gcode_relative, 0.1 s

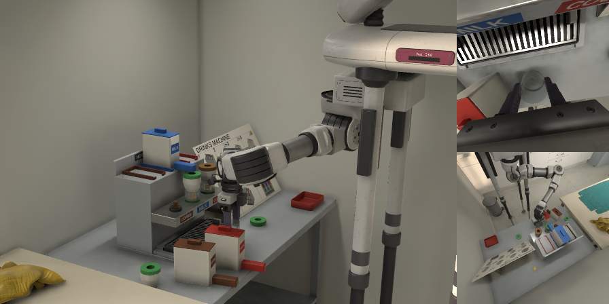R 569 60 81, -1 0 -100, 4 -100 0, 47. Base. Camera -350 1713 878, 47 -84 -28, -87 -49 0

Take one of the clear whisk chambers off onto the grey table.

G91 G1 X-0.3 Y-0.9 Z-11.2 A0.0 B0.0 C0.0 S37.5
